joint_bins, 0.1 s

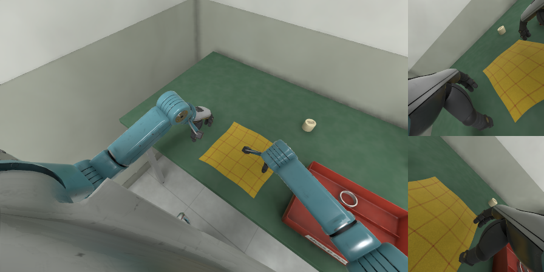R joints 38 6 -62 75 -1 -75 71, 499 -34 65, 0 0 -100, 98 -19 0, 74, tips 15 2 124, 24 92 126, 6 92 125. L joints 12 24 -16 109 18 -74 15, 463 233 133, -1 1 -100, -99 14 1, 76, tips 15 -1 124, 21 -92 125, 4 -92 125. Torso joints 448. Base. Camera 95 33 676, 52 27 -81, 46 -89 0

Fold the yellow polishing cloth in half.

128 126 127 121 127 133 130 202 128 128 128 128 128 128 128 128 128 140 119 122 108 125 134 126 201 128 128 128 128 128 128 128 128 128 127 128 128 128
